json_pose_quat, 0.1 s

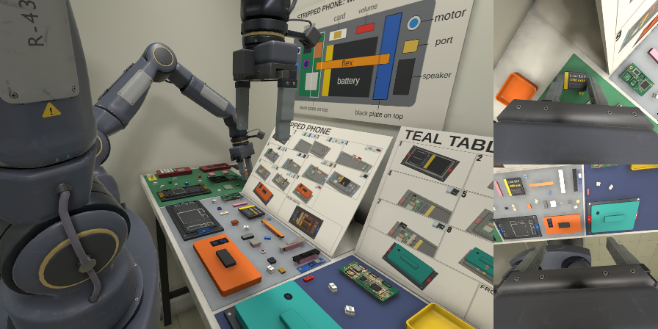R 340 -165 295, 0 0 -100, 0 -100 0, 110. L 575 273 43, 14 -21 -97, -83 -56 0, 43. Base. Camera 114 -512 348, 48 83 -28, 87 -50 3
{"right": {"position": [0.340, -0.165, 0.295], "rotation": [0.000, 1.000, 0.000, -0.001], "gripper": 0.110}, "left": {"position": [0.575, 0.273, 0.043], "rotation": [0.061, 0.876, -0.465, 0.114], "gripper": 0.043}, "base": [0.000, 0.000, 0.000]}

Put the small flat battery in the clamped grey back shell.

{"right": {"position": [0.339, -0.165, 0.295], "rotation": [0.000, 1.000, 0.000, 0.000]}, "left": {"position": [0.519, 0.281, 0.058], "rotation": [0.049, 0.920, -0.371, 0.120], "gripper": 0.039}, "base": [0.000, 0.000, -0.001]}
